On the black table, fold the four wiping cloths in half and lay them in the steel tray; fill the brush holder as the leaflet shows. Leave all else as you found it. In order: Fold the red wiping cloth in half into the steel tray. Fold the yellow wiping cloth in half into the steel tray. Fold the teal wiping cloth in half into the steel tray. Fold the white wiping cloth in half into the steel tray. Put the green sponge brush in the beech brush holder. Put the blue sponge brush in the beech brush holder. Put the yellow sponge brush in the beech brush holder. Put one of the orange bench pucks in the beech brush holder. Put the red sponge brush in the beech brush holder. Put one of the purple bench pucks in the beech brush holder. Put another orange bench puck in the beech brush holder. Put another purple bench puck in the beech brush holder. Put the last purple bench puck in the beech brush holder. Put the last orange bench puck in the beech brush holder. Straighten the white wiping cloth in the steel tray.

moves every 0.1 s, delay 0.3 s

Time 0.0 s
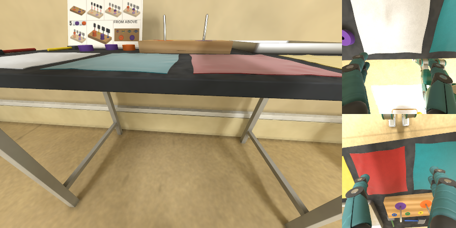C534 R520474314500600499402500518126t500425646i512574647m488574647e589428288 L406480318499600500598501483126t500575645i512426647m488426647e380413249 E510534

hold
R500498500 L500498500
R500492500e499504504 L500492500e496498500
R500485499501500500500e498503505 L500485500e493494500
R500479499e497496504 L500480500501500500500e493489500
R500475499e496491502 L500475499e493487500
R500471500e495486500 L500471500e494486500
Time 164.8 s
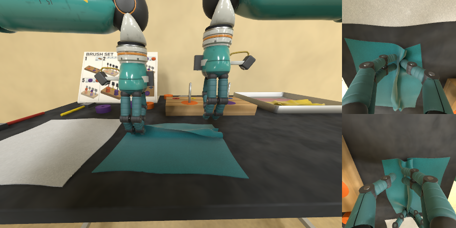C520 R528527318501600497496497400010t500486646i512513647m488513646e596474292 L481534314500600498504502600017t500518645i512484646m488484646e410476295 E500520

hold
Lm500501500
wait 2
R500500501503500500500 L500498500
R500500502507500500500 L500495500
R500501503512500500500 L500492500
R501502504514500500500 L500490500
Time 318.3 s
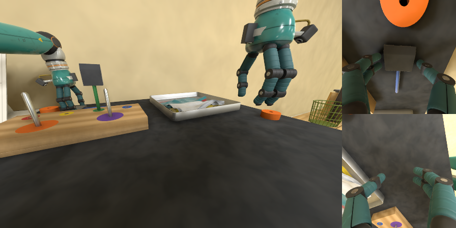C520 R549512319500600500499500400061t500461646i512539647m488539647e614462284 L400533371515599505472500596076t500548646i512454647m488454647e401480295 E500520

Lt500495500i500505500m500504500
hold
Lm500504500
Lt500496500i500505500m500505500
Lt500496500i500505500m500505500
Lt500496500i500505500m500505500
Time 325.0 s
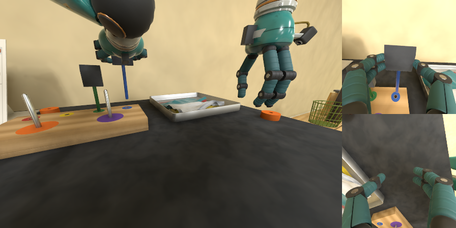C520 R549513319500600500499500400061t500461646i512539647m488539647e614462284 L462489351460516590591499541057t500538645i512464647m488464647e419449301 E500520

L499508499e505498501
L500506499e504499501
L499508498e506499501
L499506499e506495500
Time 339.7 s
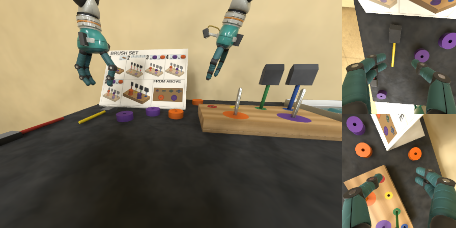C520 R537506371480594526550487585072t500455646i512544647m488544647e593459296 L434510356498600499599502488055t500536646i512464647m488465646e401440292 E500520

R499519524502515507500 L497513510495502501500
R498520525502515507500e488510505 L497513510495502500500
R499519524501514508500 L497512509495502500500
R499515519501512507500 L497510508496502501500
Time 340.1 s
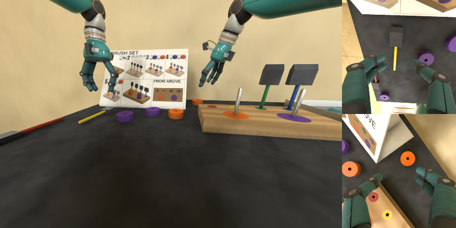C520 R536514382475591533569493572072t500455646i512544647m488544647e589465299 L433516361498600492599501485055t500536646i512464647m488465646e406446297 E500520

R499511513501509504500 L498507506498501501500
R499505507501504502500
L500501500500500500500
L500500500
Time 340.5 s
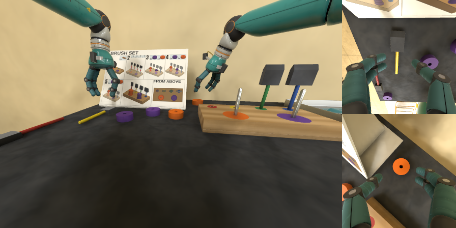C520 R536522391473588539582500557072t500455646i512544647m488544647e584470301 L431521364497599485598500482055t500536646i512464647m488465646e414453301 E500520

hold
hold
R499502502 L500502501
R498504504 L500505503
R497507506499500499500 L500508504
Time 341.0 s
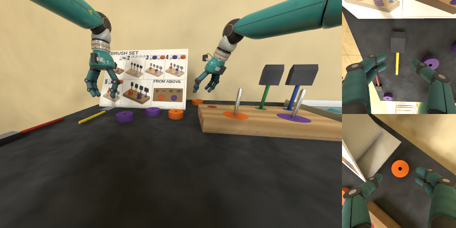C520 R535523393473587540583500555072t500455646i512544647m488544647e583472302 L431521365497599485598500482055t500536646i512464647m488465646e416454302 E500520

R497509507 L500510505
R496510507499500499500 L499510506
R496511507499500499500 L500511505
R497511505499500499500 L500511504500499500500
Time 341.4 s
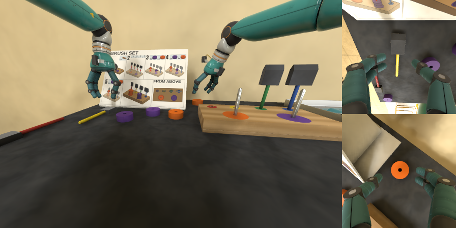C520 R535525394474588540583500555072t500455646i512544647m488544647e580472303 L431523366497599485598500482055t500536646i512464647m488465646e417456303 E500520

R498511503 L500512503
R499511503 L500512502
R499512502 L500512502
R499510501 L500510501
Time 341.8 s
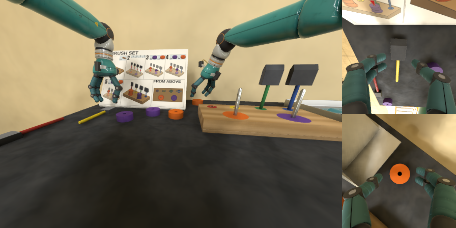C520 R533529397475589538583500555072t500455646i512544647m488544647e573475304 L431528368497599485599500483055t500536646i512464647m488465646e420460304 E500520

R500507501 L500508501
hold
R500501500 L500501500
hold
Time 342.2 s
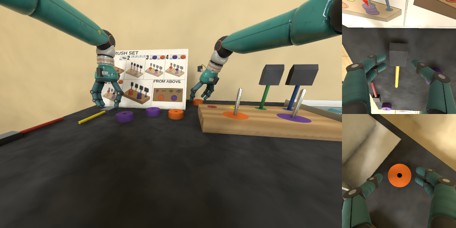C520 R533535398475589538583500555072t500455646i512544647m488544647e570477305 L431534369497599485599500483055t500536646i512464647m488465646e423465305 E500520

hold
hold
L500501500
L500502500
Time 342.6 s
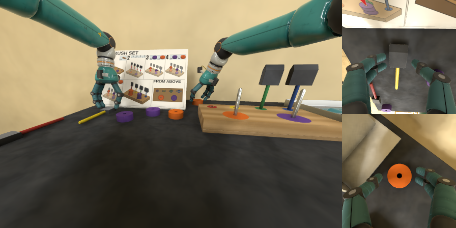C520 R533535398475589538583500555072t500455646i512544647m488544647e570478305 L431534369497599485599500483055t500536646i512464647m488465646e423465305 E500520

L500503500
L500502500
L500502500
L500502500
L500502500
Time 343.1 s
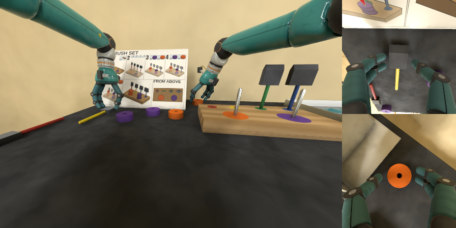C520 R533535398475589538583500555072t500455646i512544647m488544647e570478305 L431535369497599485599500483055t500536646i512464647m488465646e423465305 E500520

L500502500
L500503500
L500503500
L500502500
